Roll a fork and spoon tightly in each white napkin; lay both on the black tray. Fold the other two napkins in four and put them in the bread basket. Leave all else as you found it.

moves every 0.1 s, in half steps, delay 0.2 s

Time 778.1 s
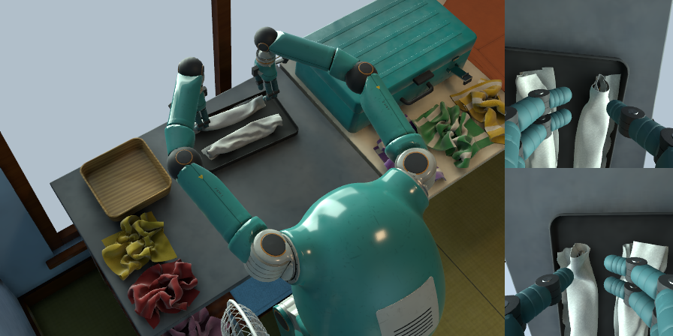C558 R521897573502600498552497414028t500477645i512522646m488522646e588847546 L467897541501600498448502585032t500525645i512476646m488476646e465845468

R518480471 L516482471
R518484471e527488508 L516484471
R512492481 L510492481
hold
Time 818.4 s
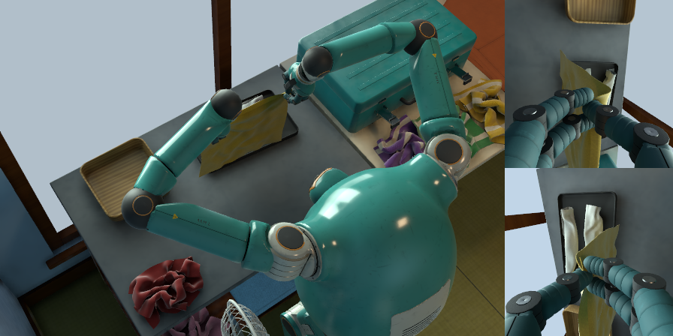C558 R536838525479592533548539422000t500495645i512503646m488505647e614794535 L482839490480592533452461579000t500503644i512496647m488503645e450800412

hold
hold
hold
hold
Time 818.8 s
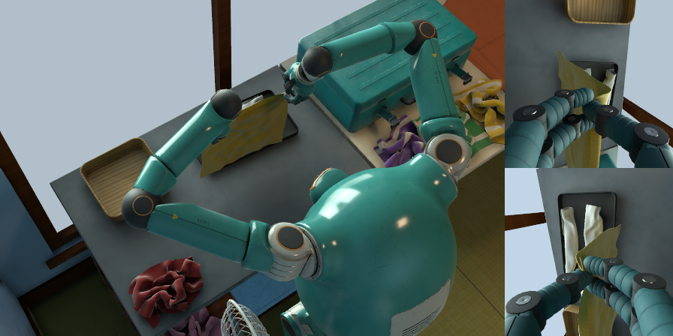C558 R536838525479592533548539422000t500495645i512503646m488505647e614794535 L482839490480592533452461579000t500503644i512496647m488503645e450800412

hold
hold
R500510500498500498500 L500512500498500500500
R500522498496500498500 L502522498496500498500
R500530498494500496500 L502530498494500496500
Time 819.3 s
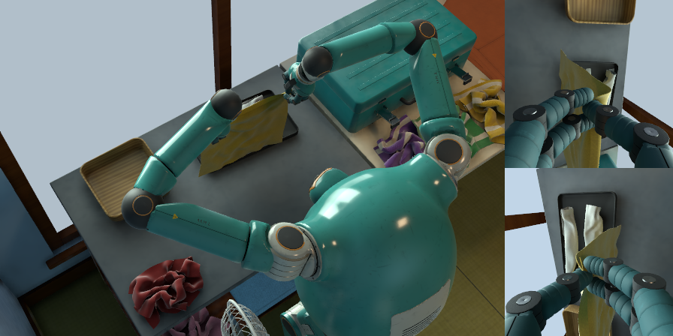C558 R536838525479592533548539421000t500495645i512503646m488505647e614794535 L482839490480592533452461579000t500503644i512496647m488503645e450800412

R502528496494500496500 L502528496
R502528494494500498500 L502528496496500498500
R505528492494500498500 L504528494494500498500
R507530490494500496500 L507528490492500495500
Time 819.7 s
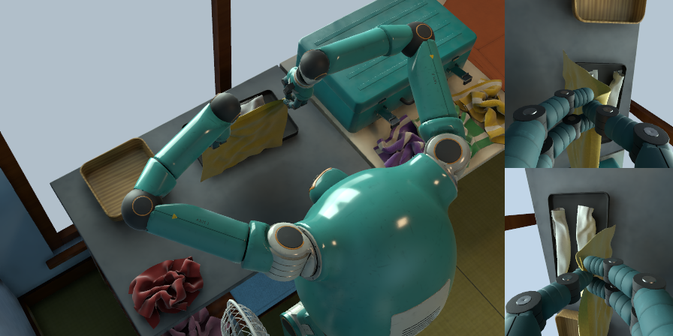C558 R536844524482594530549535420000t500495645i512503646m488505647e614797536 L482845490482593530452464580000t500503644i512496647m488503645e449802412

R507530488492500495500 L509528487492500495500
R509528485492500495500 L509530483492500495500
R512528481492500495500 L512530481492500495500
R514528477492500495500 L512528479492500495500
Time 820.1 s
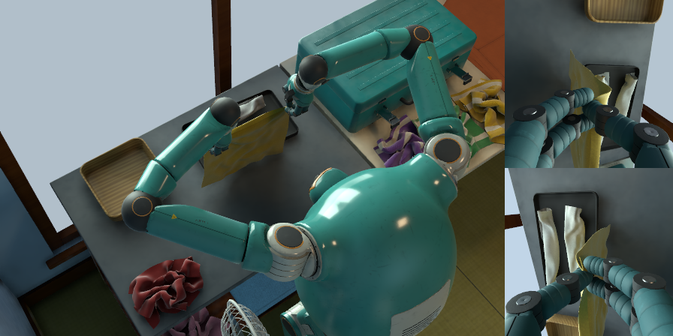C558 R537851522485596525550529418000t500495645i512503646m488505647e614801537 L484851487484596525450470582000t500503644i512496647m488503645e449805413

R514530477490500495500 L514530479490500495500
R514530477490500493500 L514530477490500493500
R514530479490500493500 L514530477490500493500
R514528477490500493500 L514530477490500493500
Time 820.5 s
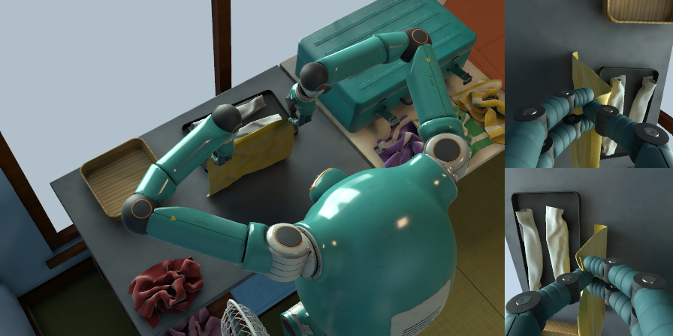C558 R540857517488597519551522417000t500495645i512503646m488505647e614804537 L487857482488597519450477583000t500503644i512496647m488503645e448807412

R514530477488500493500 L514530477490500493500
R516530477488500493500 L514530477490500495500
R516532475490500493500e500512502 L516530475488500495500
R516530475490500493500 L516530475488500493500
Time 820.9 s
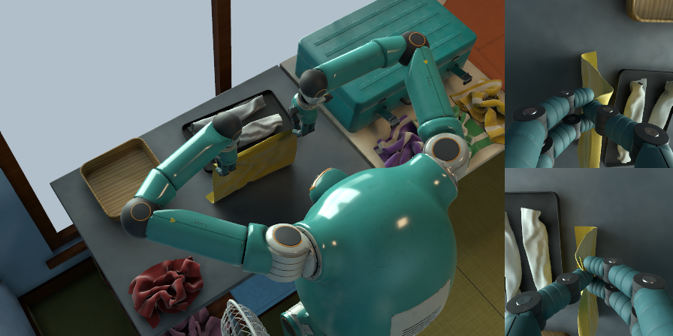C558 R543863512493599512552513415000t500495645i512503646m488505647e613808538 L490864477493599512449486585000t500503644i512496647m488503645e448810411

R514528477490500495500 L514530477490500493500
R514530477490500495500 L514530477490500493500
R514530477488500493500 L514530477490500493500
R514528477488500493500 L514530477490500493500
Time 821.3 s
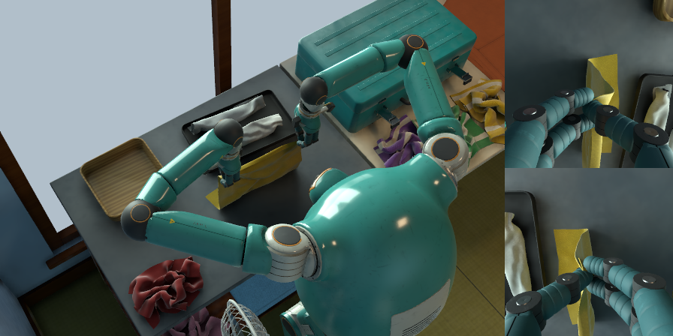C558 R547870506497600505552505415000t500495645i512503646m488505647e613811538 L493870472497600505448494585000t500503644i512496647m488503645e447813411

R514528477490500493500 L514528477488500495500e500508502
R514528477490500493500 L514528477488500495500e500508502
R514528479490500495500 L512528479490500493500e500512500
R512528479490500495500 L512528479490500493500
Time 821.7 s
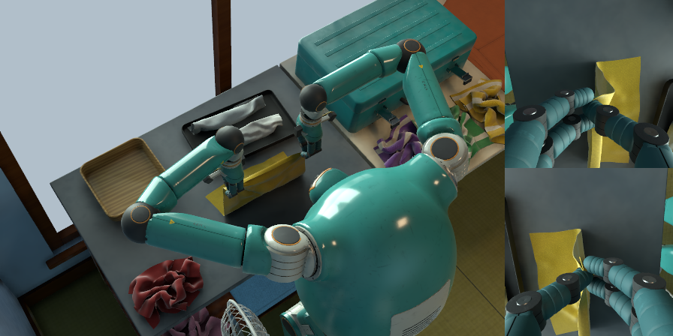C558 R550876501502600497552496415000t500495645i512503646m488505647e613816539 L496876467501600497448503585000t500503644i512496647m488503645e447816411

R512526481490500493500 L512526481490500495500
R511522483490500493500 L511524483492500495500
R511522483492500495500 L509524483492500495500
R509522483494500498500 L509520483492500495500
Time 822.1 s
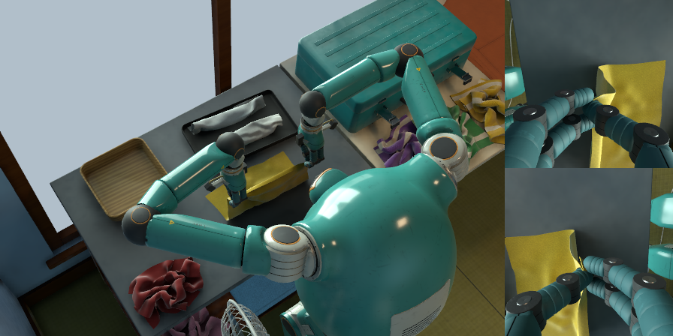C558 R552882497507599490552488415000t500495645i512503646m488505647e613820539 L499882462506599490449511585000t500503644i512496647m488503645e447819411

R509520485494500498500 L509518485
L507512490496500498500
hold
R500500500
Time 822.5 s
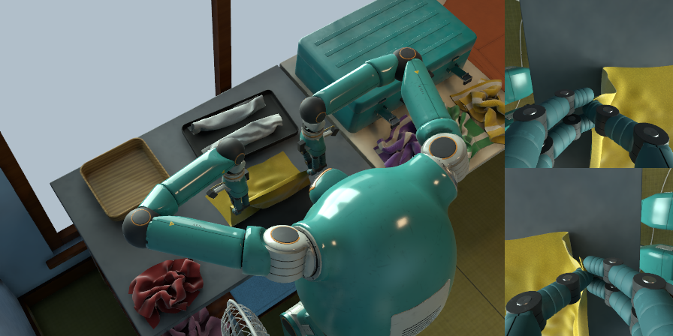C558 R555886493509598485551483416000t500495645i512503646m488505647e613824539 L501886459508599486449516584000t500503644i512496647m488503645e447822411

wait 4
L498498502
hold
hold
hold
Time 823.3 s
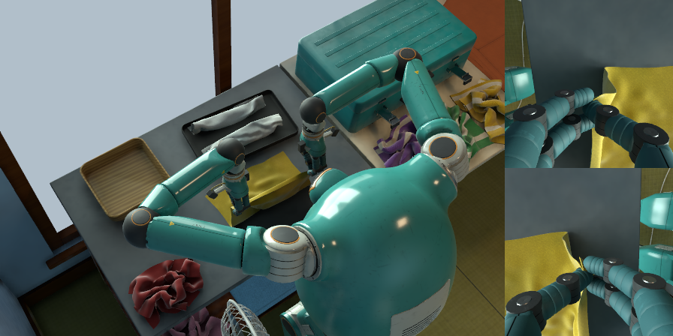C558 R555886493509598485552483416000t500495645i512503646m488505647e613824539 L501886459509598485449517584000t500503644i512496647m488503645e447822411

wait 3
R495500510 L495500508
R489500517498502498500 L491500515498500500500
R486502521496502498500 L486502519498500498500
R484502521496500498500 L486502521498500498500
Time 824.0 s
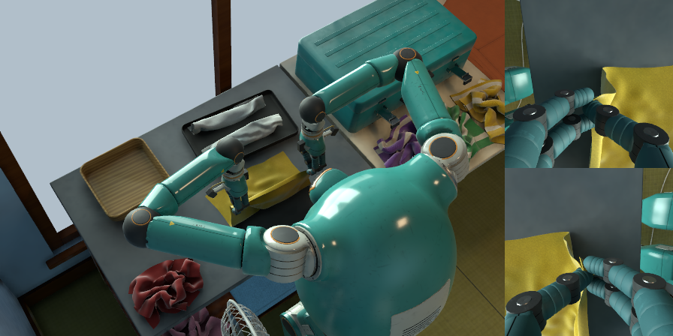C558 R554886494509598485551483416000t500495645i512503646m488505647e613824539 L500886460509598485449517584000t500503644i512496647m488503645e447822411

R486502523 L486502521498498498500
R484504523498500498500 L486504521496498498500
R484506525496500498500 L486506523496500498500
R484510525494500498500 L484510525494500498500
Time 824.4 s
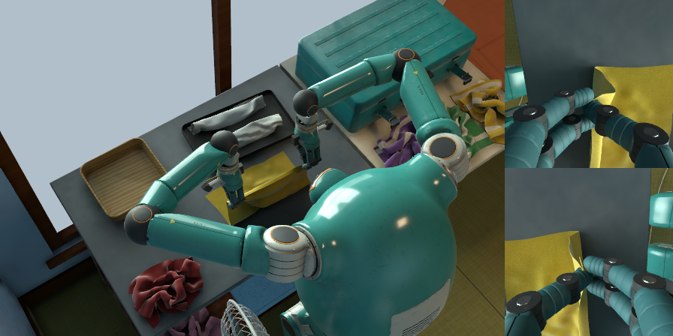C558 R551887499511598483551480416000t500495645i512503646m488505647e613825538 L497887464511598483449520583000t500503644i512496647m488503645e448823413

R484514527494500498500 L482514525494500498500
R482518527494500496500 L482518525494500498500
R482520527496500496500e482506497 L484520525494500496500
R482522529496500498500e484506495 L484522527494500496500
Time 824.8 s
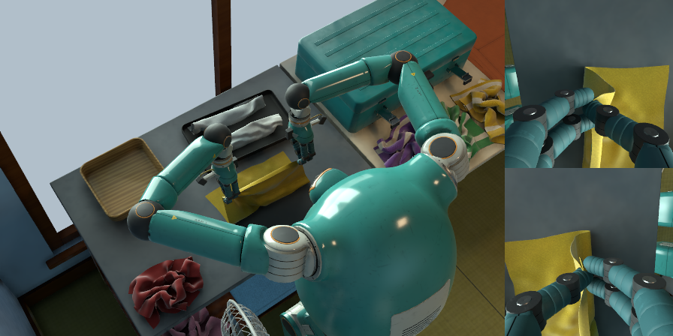C558 R547889505513597479550475417000t500495645i512503646m488505647e611827538 L494889469513597479449524583000t500503644i512496647m488503645e449825417

R482522529494500498500e484510495 L484524525494500498500
R482522525494500498500 L484522525494500498500
R484524523494500496500 L484524523494500498500
R484522525496500498500 L484522525496500498500
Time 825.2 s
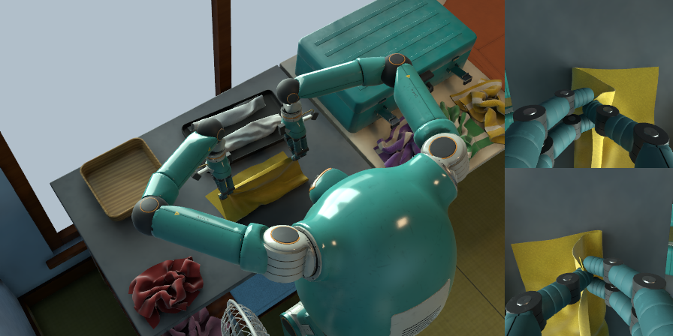C558 R544894510516595474549470418000t500495645i512503646m488505647e607828537 L491894475515595475450530581000t500503644i512496647m488503644e450828421

R484524525496500498500 L484524523496500498500
R484526525496500498500 L486524521496500498500
R486526523496500498500 L486524521496500498500
R486524521496500498500 L486524521496500498500
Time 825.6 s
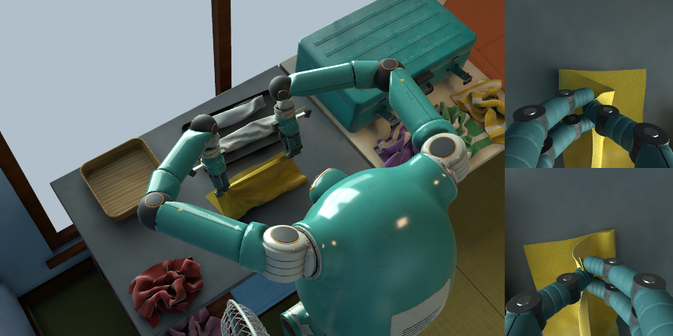C558 R540899516518594471549466420000t500495645i512503646m488505647e603832535 L487899480518594471451534580000t500503644i512496647m488503644e453831426

R486524519496500498500 L487524517494500498500
R489522515496500498500 L489520515494500498500
R491518513496500498500 L491518513
R491516513498500498500 L493516512498500500500
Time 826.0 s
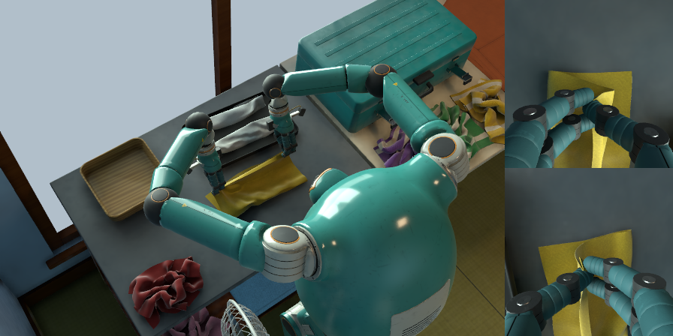C558 R537904520520593468548462421000t500495645i512503646m488505647e599835533 L484904484520592467452538579000t500503644i512496647m488503644e455834431

R491516511 L493516510
R491516509498500498500 L493516510498500498500
R493514512 L493514510
R493512510 L495512508
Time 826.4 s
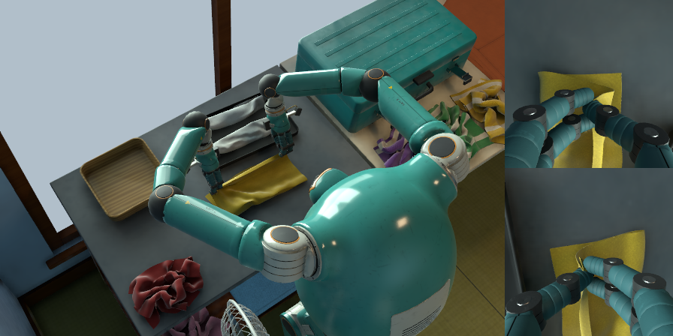C558 R536908522521592466547460421000t500495645i512503646m488505647e595838531 L483908486521592466452540578000t500503644i512496647m488503644e458837434

R495510508498500500500 L496510506498500500500
R496510504 L496510504
hold
R500502502
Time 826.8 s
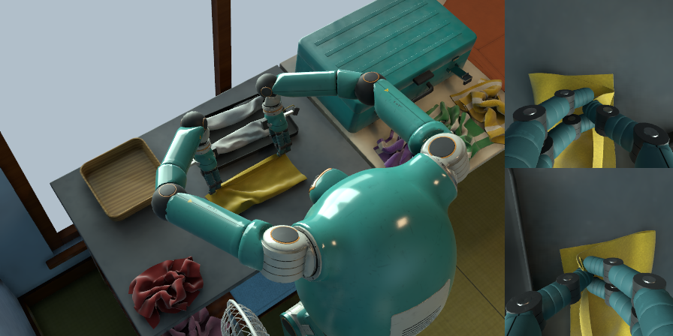C558 R534910524522591464547458422000t500495645i512503646m488505647e592839529 L482910488522591464452542577000t500503644i512496647m488503644e459838436

L500500500
hold
R500500500
R500496498 L500498498
R505480492502500500500 L505482492502500500500
R509462487504500502500 L509464485506500502500
R514454481506500504500e531468520 L512454479506500504500
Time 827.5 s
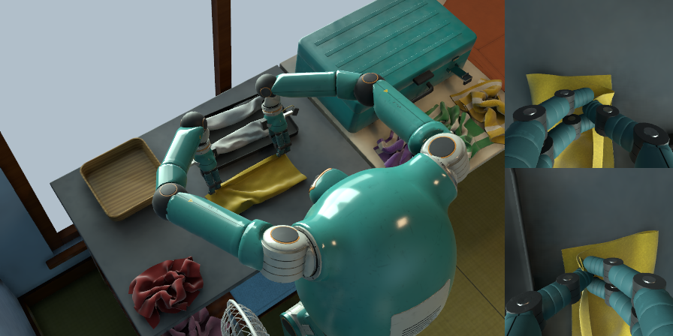C558 R534911524522591464547458422000t500495645i512503646m488505647e591840529 L482911488522591464452542577000t500503644i512496647m488503644e460838437

R514458477506500504500e531468520 L514458477506500504500
R514462477506500502500 L514462477506500502500
R516466475506500502500 L514466475506500502500
R518462471506500504500 L516462471506500502500
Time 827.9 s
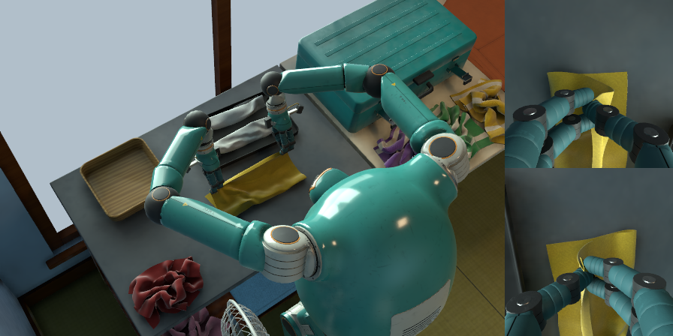C558 R536902521519593468548463421000t500495645i512503646m488505647e597834533 L484902484519593468451537579000t500503644i512496647m488503644e455833431

R521464465506500504500 L521464465506500504500
R523468462506500502500 L523468462506500504500
R523468464506500502500 L521470462506500502500
R520476469506500504500 L516478469506500502500
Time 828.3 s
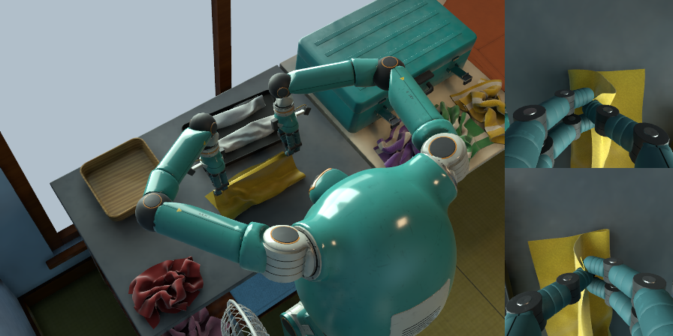C558 R540895514516595473549468419000t500495645i512503646m488505647e604830536 L488895477516595473451532581000t500503644i512496647m488503644e451829424

R514486479 L512486479504500502500
R504498494 L505498492500500500500
R496510506496500496500 L498510502496500498500
R489522515492500495500 L491522511492500495500
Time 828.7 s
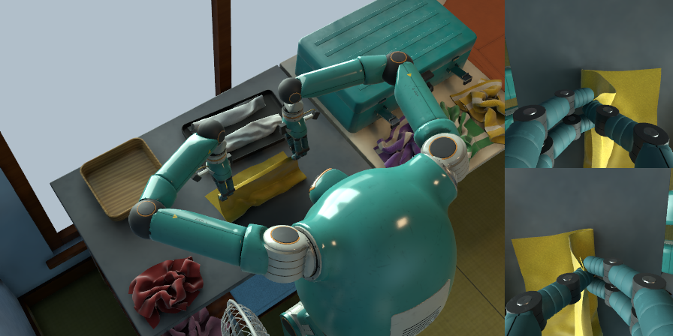C558 R544889508514596477550473418000t500495645i512503646m488505647e608827537 L491890471514596477450527582000t500503644i512496647m488503645e449826418

R486530521492500495500 L489528517492500495500
R488532525492500495500 L488532519492500495500
R486532523494500496500 L487534517494500498500
R486532523494500496500 L487534517494500498500
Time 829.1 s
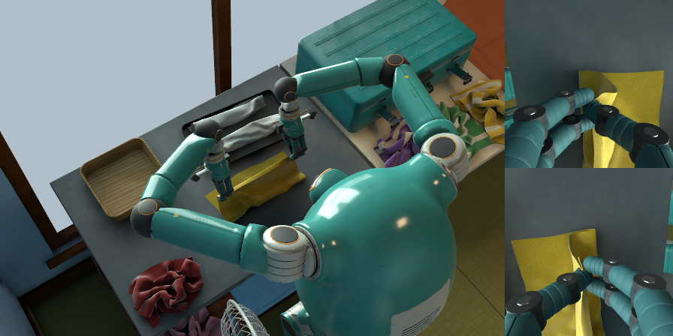C558 R542893511516595473549469419000t500495645i512503646m488505647e606829536 L490893473517595473451531581000t500503644i512496647m488503644e450828421

R486534521494500498500 L488532519494500496500
R486534523494500498500 L488532519492500495500
R486532523494500496500 L488532519494500498500
R488530521494500496500 L489530517494500498500
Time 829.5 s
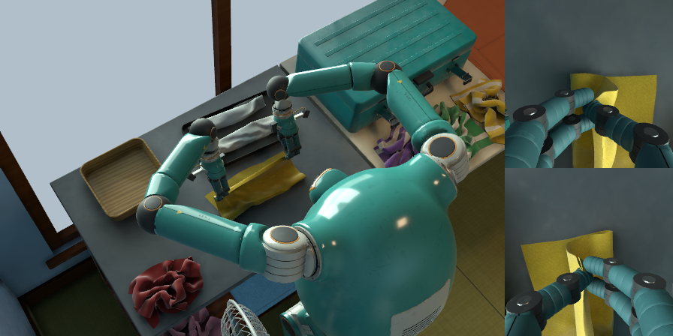C558 R540900515519593468548463420000t500495645i512503646m488505647e601834534 L487901477520593469452537579000t500503644i512496647m488503644e452833425

R489528517494500498500 L489528515494500498500
R491526513 L493526513
R493524512e485504491 L495522510
R495520510 L495518508500500500500
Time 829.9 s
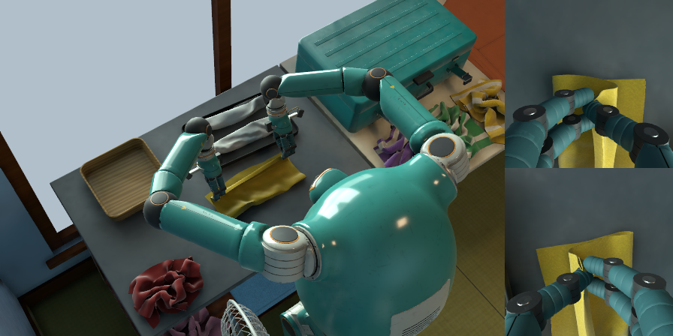C558 R537907520522591464547458422000t500495645i512503646m488505647e596838531 L485907480522591464453542577000t500503644i512496647m488503645e456837430

R495514508 L495516508
L498512504
R500502502
hold
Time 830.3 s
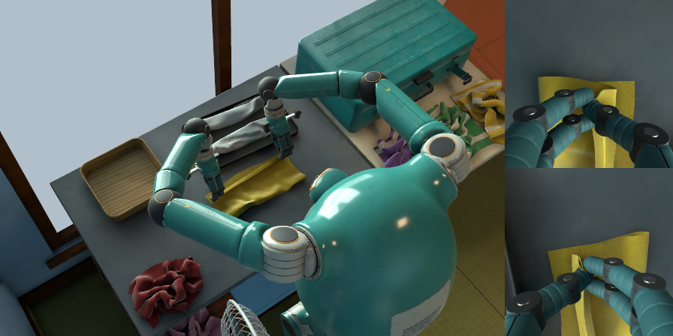C558 R536911522522590463547457423000t500495645i512503646m488505647e593839530 L484911482522590464453543577000t500503644i512496647m488503644e457839432

R500500500
Rt500524485i500481490m500478488 Li500522488m500515491
R498500504t500515490i500489493m500486492 L498500502t500486491i500514492m500507495
R496500506t500498498i500504499m500502498 L496498506t500503498i500497497m500490500
R496498506t500486500i500514500m500513499 L495496508t500516501i500486500m500482502
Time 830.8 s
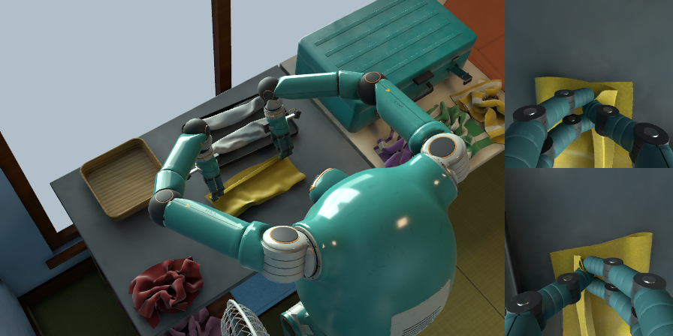C558 R536911522522591464547458423000t500495645i512503646m488505647e593840530 L484912482522591464453542577000t500503644i512496647m488503645e458839433

R496498506t500484501i500517501m500515499 L495496508t500518502i500484500m500479502
R496496506t500485502i500515501m500514500 L495496508t500519502i500484500
R496496506t500494501i500507501m500507501 L495494508t500508501i500493500
R496494506502500500500m500502501 L495492508502500502500t500501500i500498500
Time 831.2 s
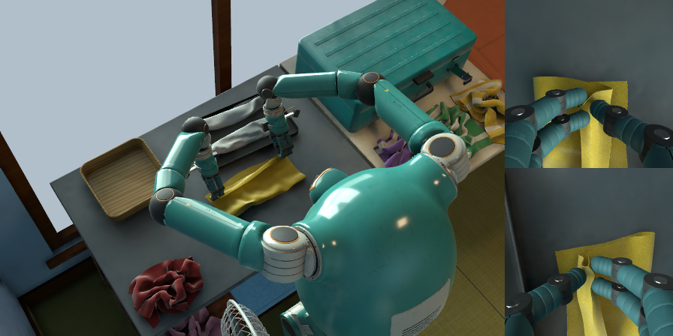C558 R535911523522591464547457422004t500489644i512510645m488510646e592839529 L483911483522591464453543577001t500510644i512490646m488494645e458839434

R495492508504500500500i500499500 L495492510
R495490508 L495490510504500502500i500502500
R497488508502500502500 L495488510
R498484506502500502500 L493486508504500502500
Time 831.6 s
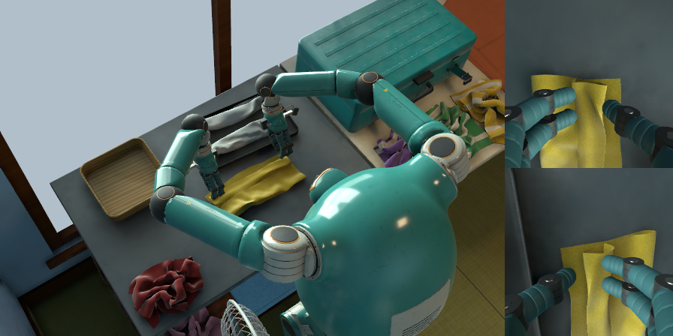C558 R534910524522591465547459422023t500479645i512520647m488520647e591839529 L482910485521591464453541578023t500521645i512480646m488481646e458838435

R498482504504500502500 L496484506
R496480502506502502500 L498480506506502502500
R498478498508504505500 L498478504508504505500
R498474496510504507500 L498474504510506507500
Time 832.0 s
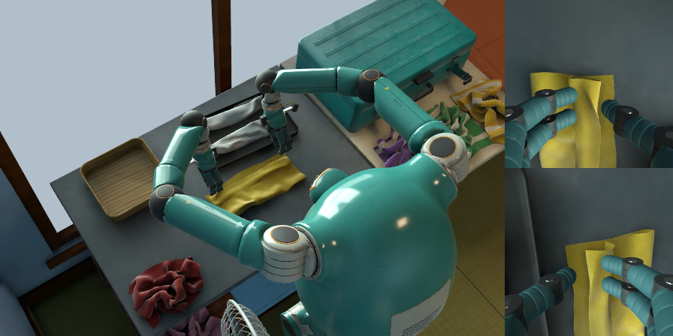C558 R533907526521592467547461421023t500479645i512519646m488519647e592837530 L481907487520592467452539579022t500520645i512481646m488481646e458836435

R498474494510504507500 L498472502510504507500
R498482496 L500482500506502502500
R498494500502500500500
hold
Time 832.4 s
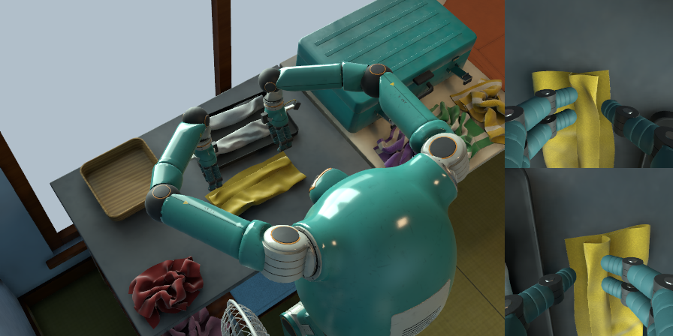C558 R533902525516595472547468418023t500479645i512519646m488519647e596833532 L480901488515595472453532583022t500520645i512481646m488481646e456833432

R500500500
R500498498500502500500 L500498500500502500500
R499494490502510500500 L500494502502508502500
R496492480504518502500 L498492502506516502500
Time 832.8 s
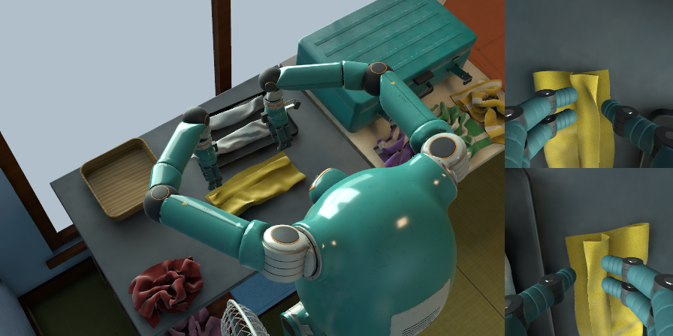C558 R532901525516595473547469417023t500479645i512519646m488519647e596833532 L480901488515595473454531583022t500520645i512481646m488481646e456832432

R493488467506524502500 L498488504508526503500
R489484457508530503500e510484507 L498486504508532503500
R485484455510532503500 L498486502508532503500
R485486455510534503500 L496490500508532503500
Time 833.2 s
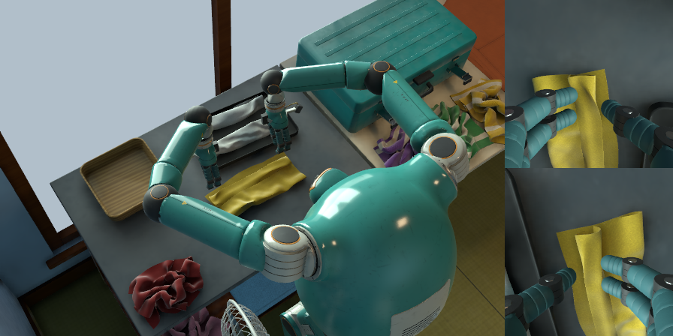C558 R531899521512596474537472411023t500479645i512519646m488519647e598832533 L480899489511596475463527589022t500520645i512481646m488481646e455831432

R484490453508534503500 L498492502510532503500
R482492452508534503500 L498494502510534503500
R480496452508534501500 L500496500508534501500
R478498450506534500500 L500498498506534500500
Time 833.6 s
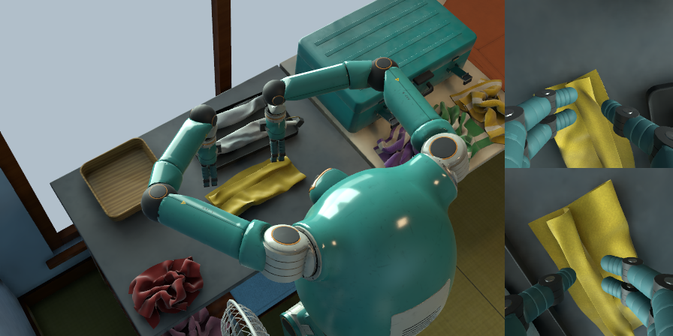C558 R528896511504598480514479403023t500479645i512519646m488519647e598829534 L479897489503598480485521597022t500520645i512481646m488481646e454829431

R476500448506534500500 L498500498506532498500
R474500444506534498500 L498500498506534498500
R472500444504534498500 L500502498506534498500
R472502444504534498500 L500502498506534498500e495492492
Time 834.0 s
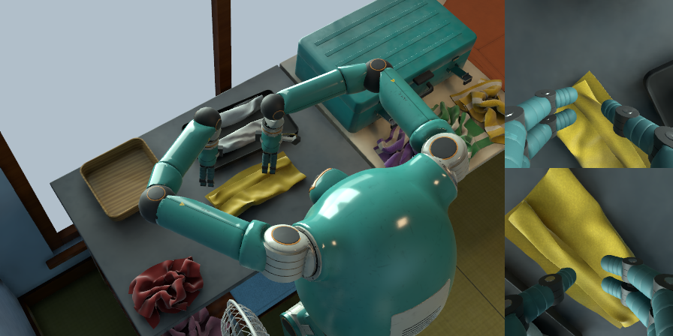C558 R523896501499599485490485402023t500479645i512519646m488519647e594829532 L479896489499599485510515598022t500520645i512481646m488481646e453828429

R470504444506534498500 L500502496504534498500
R468502445506534498500e450494470 L500502498504534498500
R464500449504534498500e450492466 L500502498506534498500
R464502453504534498500 L500504496506534498500
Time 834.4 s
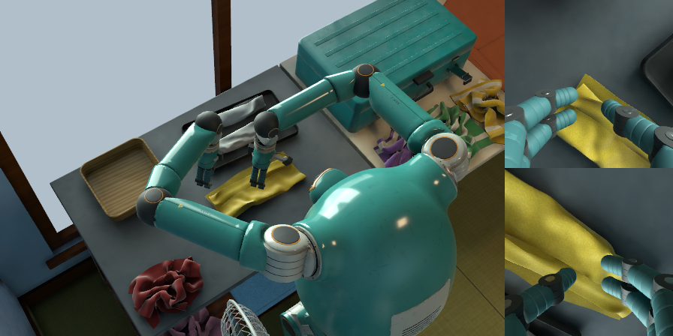C558 R517896489497599490465489407023t500479645i512519646m488519647e584829527 L479897489497599490535511593022t500520645i512481646m488481646e452827427

R463506457504534498500 L502506496504534498500
R463508463504534498500 L502508496502534498500
R463510465502534498500 L502510498502534498500
R461514465502536498500 L502512496502534498500
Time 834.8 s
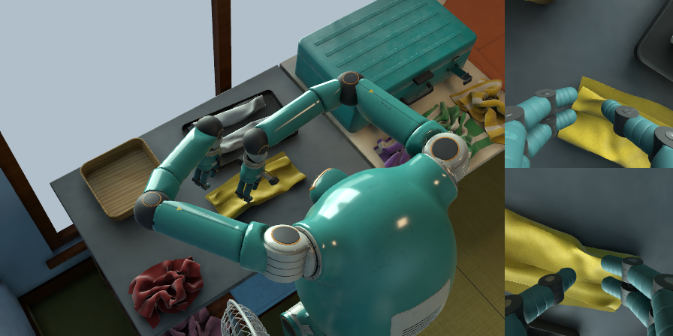C558 R509897479496600494443493418023t500479645i512519646m488519647e574829519 L479898488496600495558507581022t500520645i512481646m488481646e451826424

R460518467502536498500 L504514496502534496500
R460520469502534498500 L504516496502532496500
R468516475502526498500 L502514496502526498500
R477512484502518500500 L502510498500520500500
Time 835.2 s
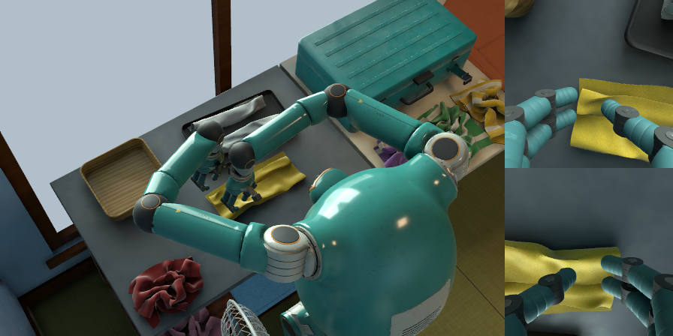C558 R500900471497600497423496436023t500479645i512519646m488519647e565831510 L480900488497600497577504564022t500520645i512481646m488481646e451827422

R487506493500510500500 L502506498500512500500
R496502498500504500500
hold
hold
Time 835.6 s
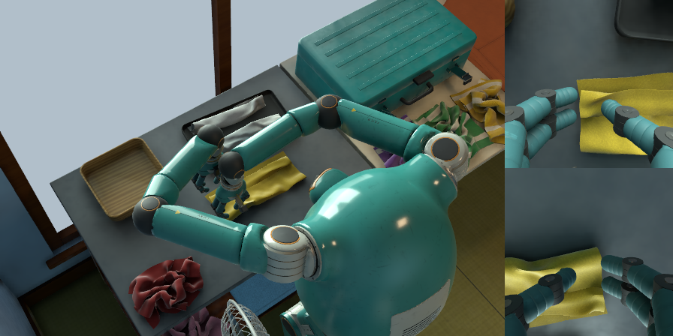C558 R495902468498600498414497448023t500479645i512519646m488519647e560833503 L480902487497600498586503552022t500520645i512481646m488481646e451828422

R519500516500500502500
R540500531498500504500 L498500500498498502500
R560498549496500506500e559496573 L496500498496498506500
R570498558496498506500e572494580 L498498496496500506500
